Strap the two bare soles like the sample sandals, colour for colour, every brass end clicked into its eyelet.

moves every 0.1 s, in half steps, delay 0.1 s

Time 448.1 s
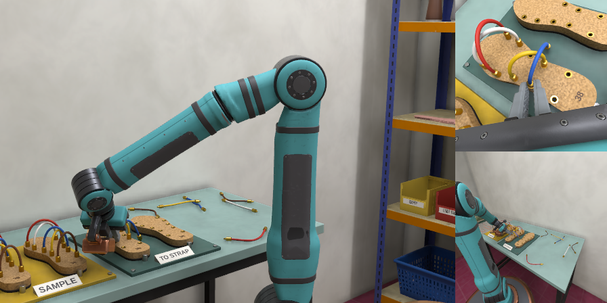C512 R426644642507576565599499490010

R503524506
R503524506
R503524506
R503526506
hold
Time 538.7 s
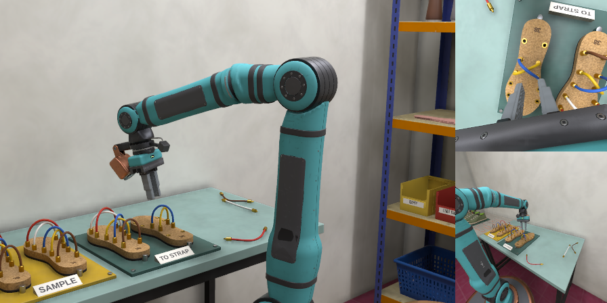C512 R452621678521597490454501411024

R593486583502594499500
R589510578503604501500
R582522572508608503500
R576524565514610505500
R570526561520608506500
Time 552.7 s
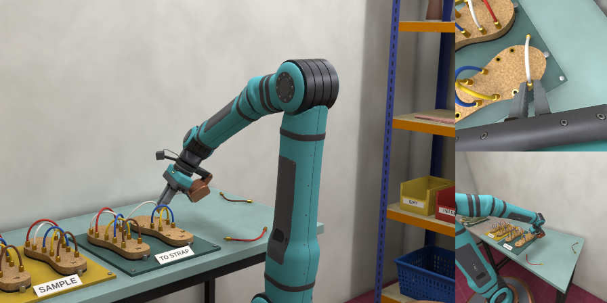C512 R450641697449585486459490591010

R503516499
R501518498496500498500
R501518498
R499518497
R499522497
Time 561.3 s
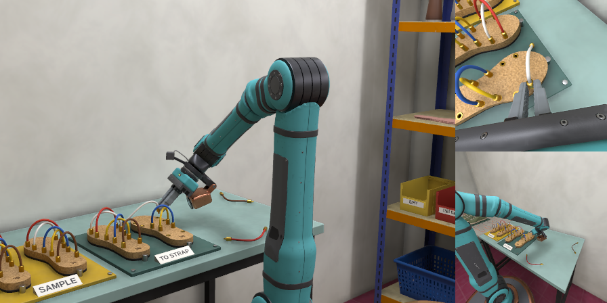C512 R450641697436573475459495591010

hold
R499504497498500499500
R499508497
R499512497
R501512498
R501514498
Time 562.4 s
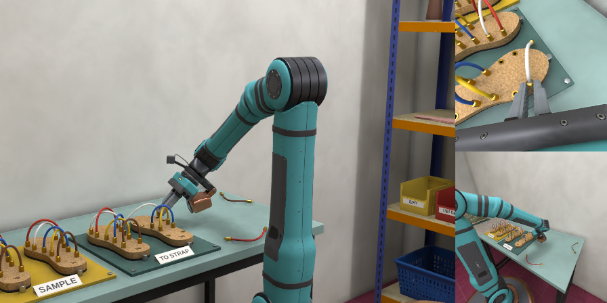C512 R450643697435571474459496591010

R497526497
R497528497
R497530497
hold
R497532497
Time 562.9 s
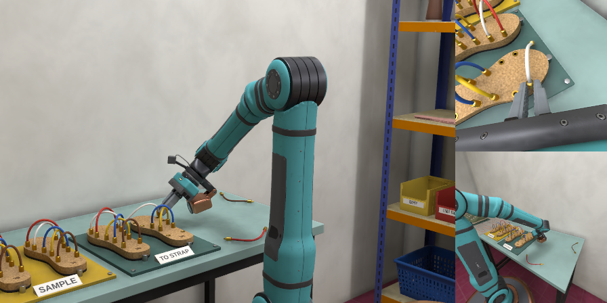C512 R450643697434570474459496591010

R495534496
R495536496
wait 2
R497524497
R497514497
R497512497
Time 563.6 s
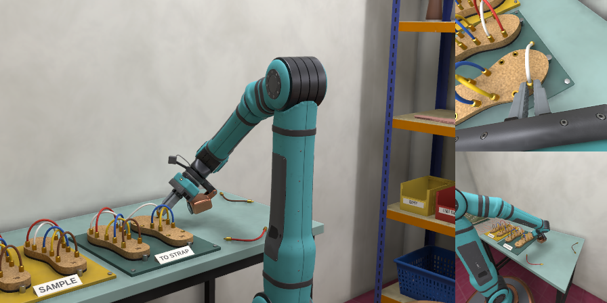C512 R450643697433570473459496591010

hold
hold
hold
R499504497
R499498497
R499490497
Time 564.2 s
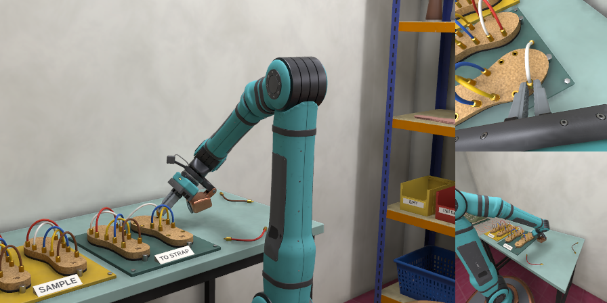C512 R450643697436572474459496591010

R501484498
R501478498
R503476499
hold
R501492498
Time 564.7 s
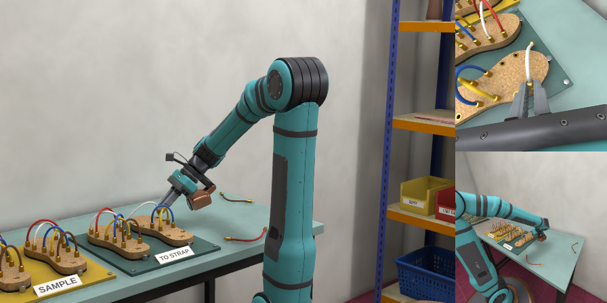C512 R450640697436573474459496591010

R501498498
R501500498
hold
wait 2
R501504498503500499500
R503510499
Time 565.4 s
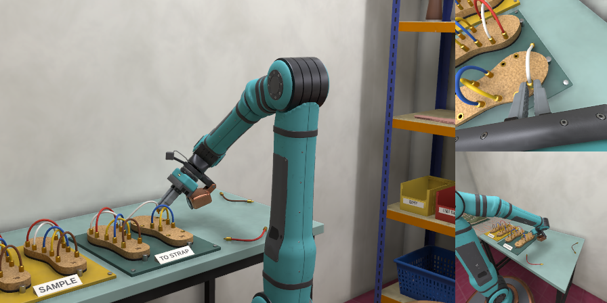C512 R450641697436573475459496591010

R503514499
R502514501
R500514500
R498516499
R499518497
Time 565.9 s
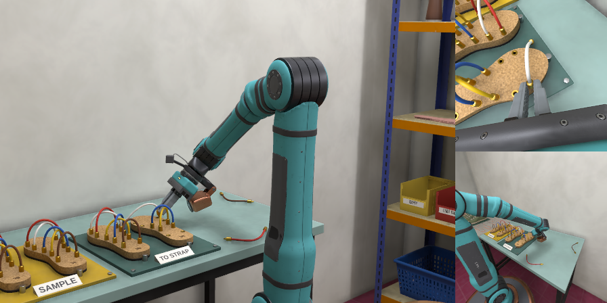C512 R450643697436573475459495591010

R499520497
R497524497
hold
R497526497
R497528497
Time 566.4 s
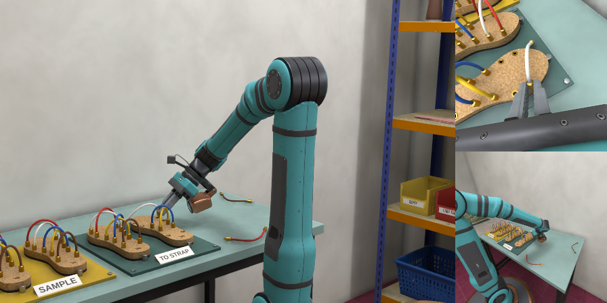C512 R450643697434571474459495591010

R497530497
hold
R497532497
R497534497
hold
R497536497
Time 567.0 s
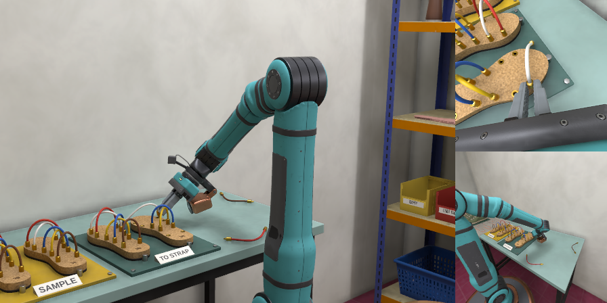C512 R450643697434570474459495591010

hold
hold
R497524497
R497514497
R497512497
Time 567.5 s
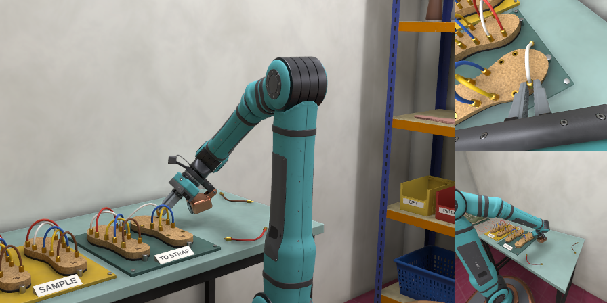C512 R450643697434571474459495591010

hold
hold
R499512497
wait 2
R499504497
R499498497
R501490498
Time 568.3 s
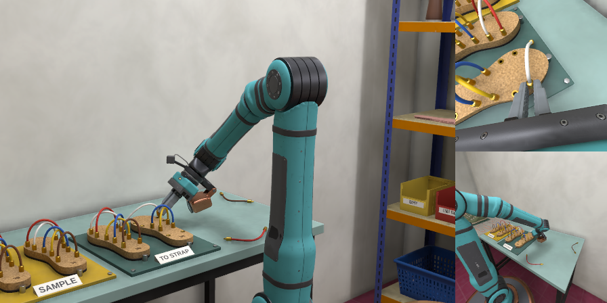C512 R450643697436573475459496591010

R501484498
R501478498
R503476499
hold
R501492498
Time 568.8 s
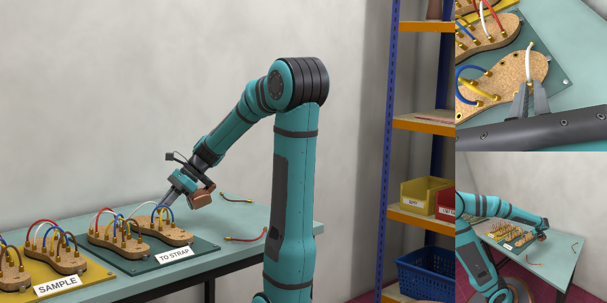C512 R450640697437573475459495591010

R501498498
hold
hold
hold
R501504498
R501510498
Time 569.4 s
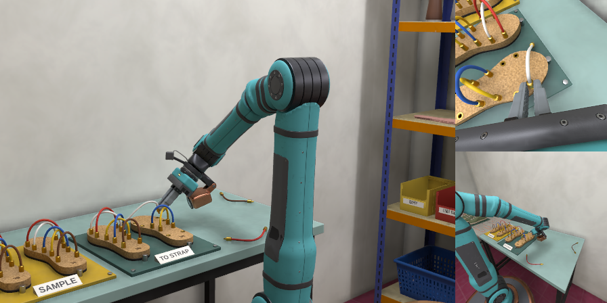C512 R450640697437573475459495591010

R500514500
R500516500
R500516500
R499516497
R499518497
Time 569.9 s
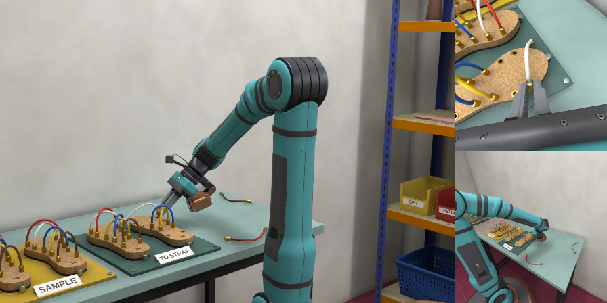C512 R450643697436573475459495591010

R499522497
R497524497
R497526497
hold
R497528497
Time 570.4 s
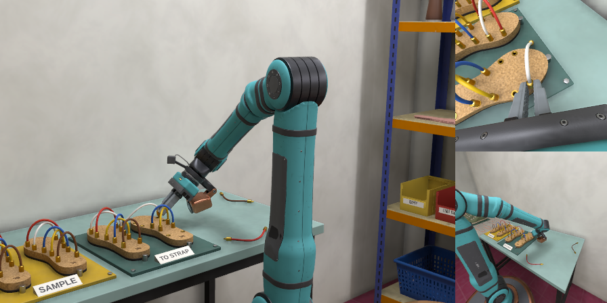C512 R450643697434571475459495591010

R497530497
R497532497
hold
R497534497
R495536496
hold
R495538496
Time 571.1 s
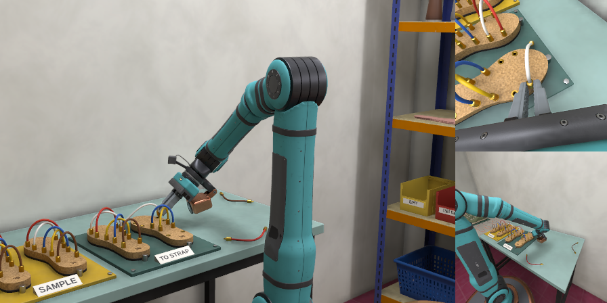C512 R450643697433570474459494591010

hold
hold
R497524497
R497514497
R497512497
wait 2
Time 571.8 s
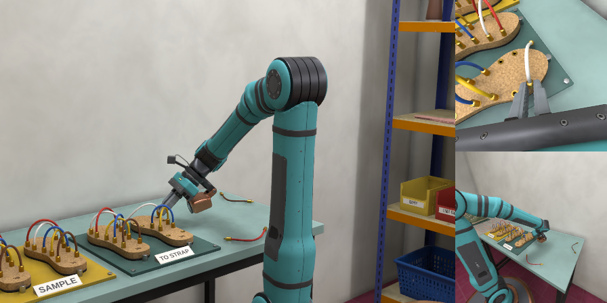C512 R450643697435572475459495591010

hold
R499504497
R499498497
R499492497
R501484498
R501478498
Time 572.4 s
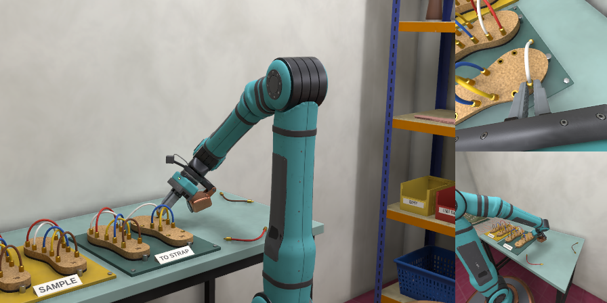C512 R449643697437573475459496591010

R503474497
R503484499
R501494498
hold
R501500498
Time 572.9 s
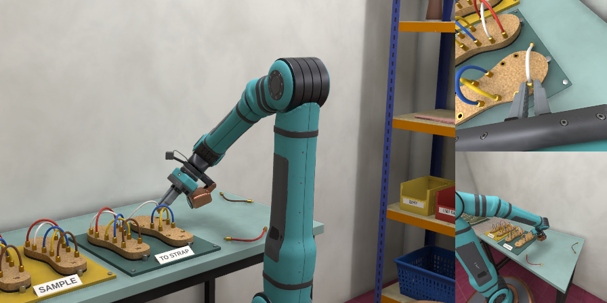C512 R450640697437573475459495591010

hold
hold
R501504498498500499500
R501508498
R501512498
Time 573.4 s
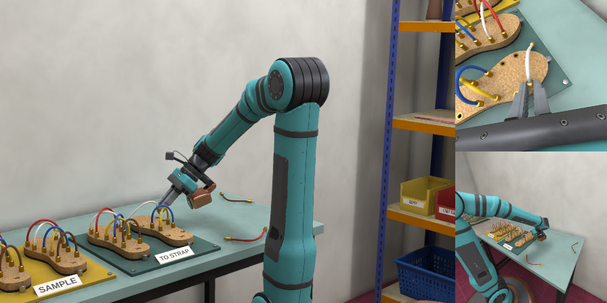C512 R450641697437573475459496591010

R501514498
R501516498
R501516498
R498518499
R498520499
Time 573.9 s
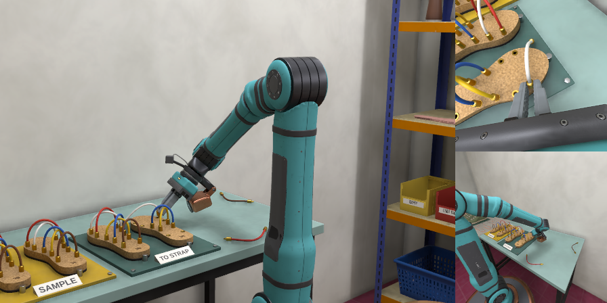C512 R450643697436573474459496591010

R498522499
R498524499
R496526498
R497528497
hold
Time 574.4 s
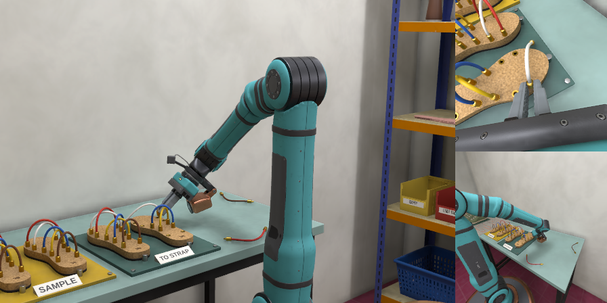C512 R450643697435571473459496591010

R497530497
R497532497
R496534498
hold
R496536498
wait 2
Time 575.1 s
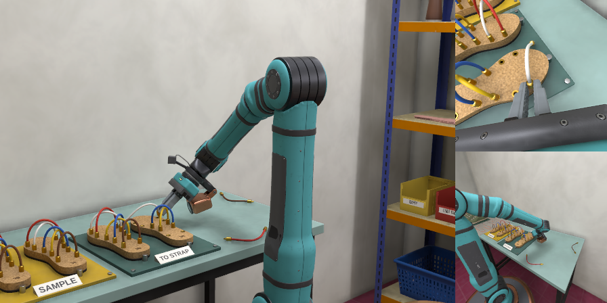C512 R450643697434570473459496591010

R497524497
R499514497
R499512497
hold
R499510497
hold
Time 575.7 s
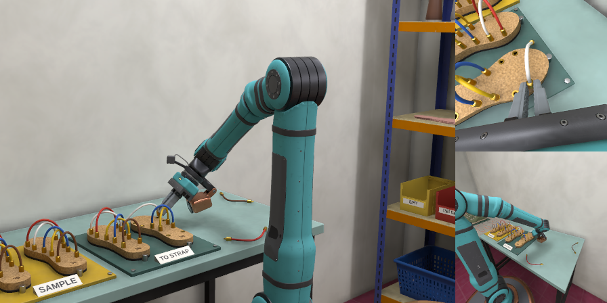C512 R450643697436572474459496591010

hold
R499504497
R501498498
R501490498
R501484498
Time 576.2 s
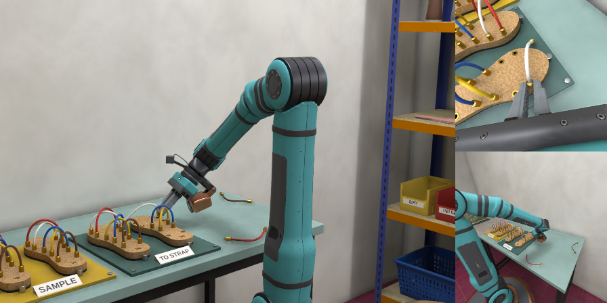C512 R450643697437573474459497591010

R501476498
R503476499
hold
R502494501
hold
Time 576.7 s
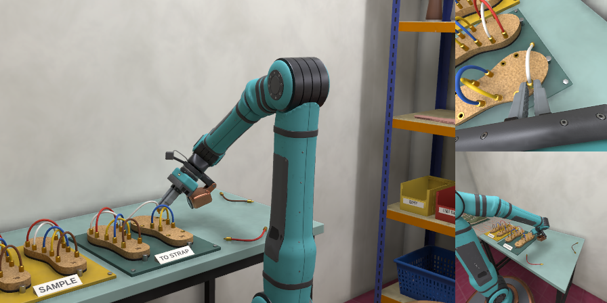C512 R450640697437573475459496591010

R501500498
hold
hold
R497502497494500513500
R494508495490500522500
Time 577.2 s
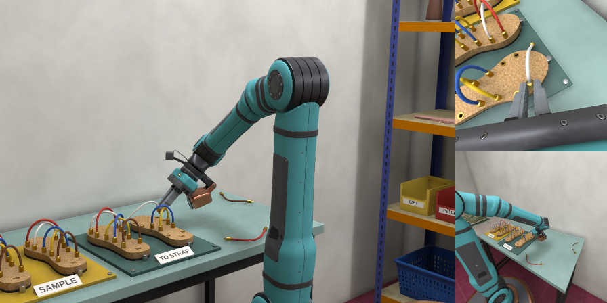C512 R450640697436573474459496591010

R495510496489500524500
R496510498
R500508500
R501510498
R499512497
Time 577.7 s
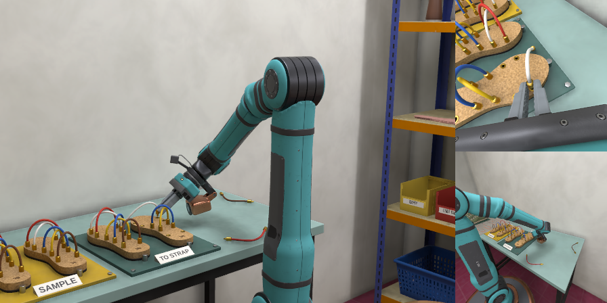C512 R449643697429564471459496591010

R499512497
hold
R501506498
R501506498
hold
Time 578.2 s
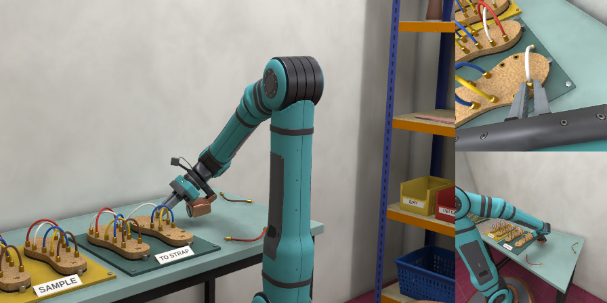C512 R449644697429564471459496591010

hold
R499512497
R497518497
R497520497
R497520497502500496500
R497520497
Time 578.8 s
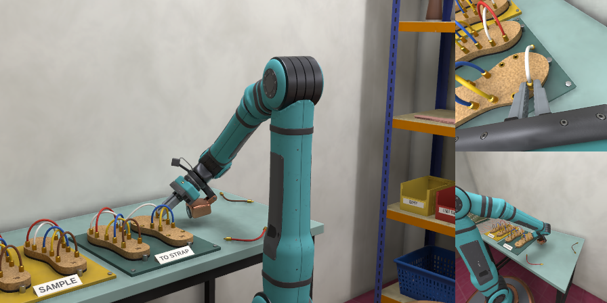C512 R449644697428563471460496591010

R497520497
R497522497
R497522497
R498524495
hold
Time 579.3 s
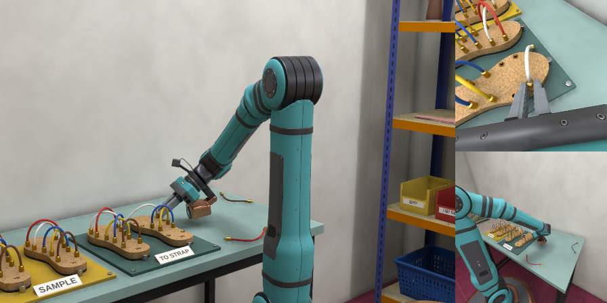C512 R449645697427562471459496591010

R498524495
R498526495
hold
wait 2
R498516495
R500508496
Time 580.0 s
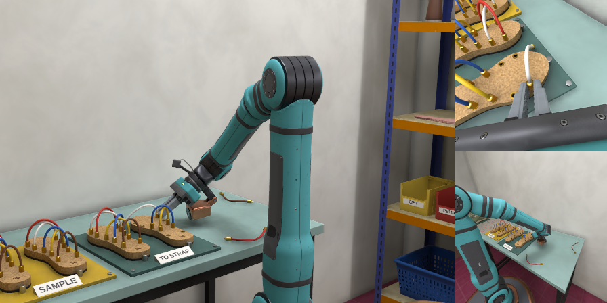C512 R449645697427562471460496591010

R500502496
R502498496
hold
hold
hold
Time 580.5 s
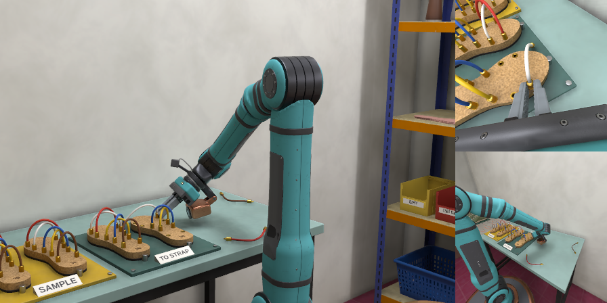C512 R449645697429564471460496591010

R502498496501500498514
hold
hold
hold
R500498500501500498500
R500496500506500487500
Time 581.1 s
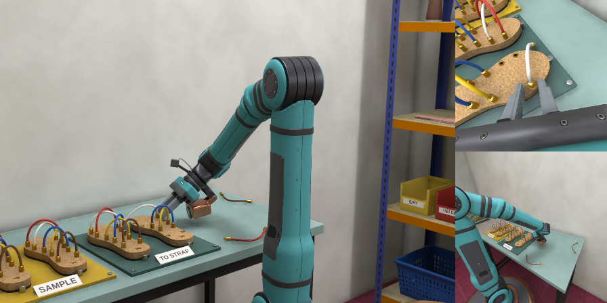C512 R449645696429565472460496591024

R498494499509500475500
R499490497513500464500
R499490497516500459500
R499488497519500458500
R498488499520500456500
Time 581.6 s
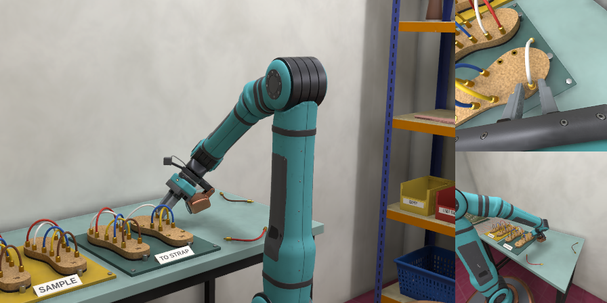C512 R449644696444580477459497591024

R501488498518502455500
R500488500518502455500
R501490498517502457500
R498490499519500458500
R499490497517500457500
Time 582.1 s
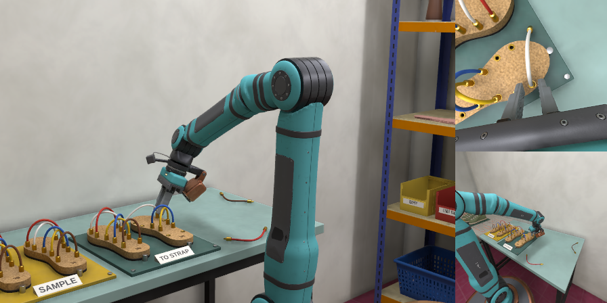C512 R449643696467593486459499591024

R498488499518500455500
R498488499518502455500
R498490499517502457500
R500492500513502471500
R501494498508500482500
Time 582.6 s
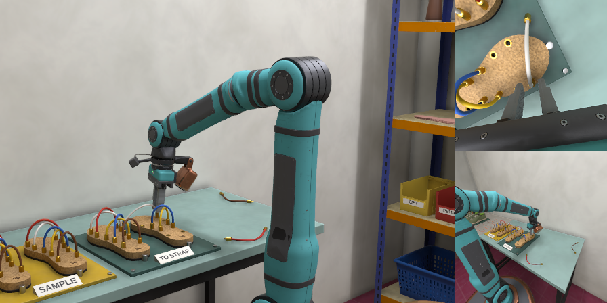C512 R448641696496600498459500591024

hold
R501496498501500498484
R501498498500500500500
hold
hold
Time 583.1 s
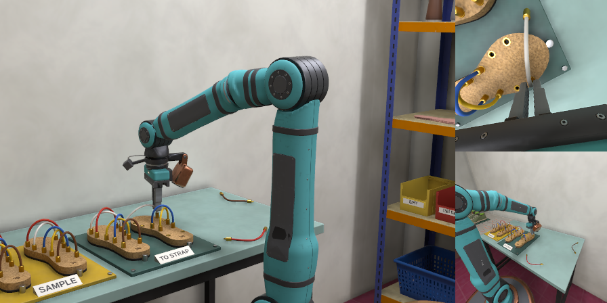C512 R448641696500600500459500591007

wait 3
R503502499
R503508499
R503518499
R501528498
R501532498
